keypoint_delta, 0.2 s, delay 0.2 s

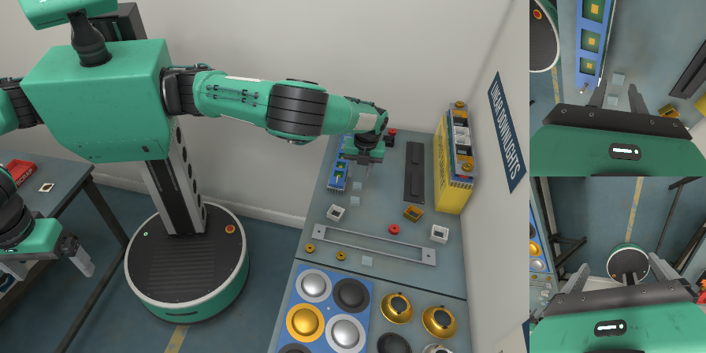R -401 519 290, 0 100 0, -100 0 -3, 110. L 248 769 734, 0 100 0, 97 0 -24, 41. Base. Camera 1633, -4 72 69, 100 6 0

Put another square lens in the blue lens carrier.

R500500501501499499501500499 L501505496500499500500499500 B500500500
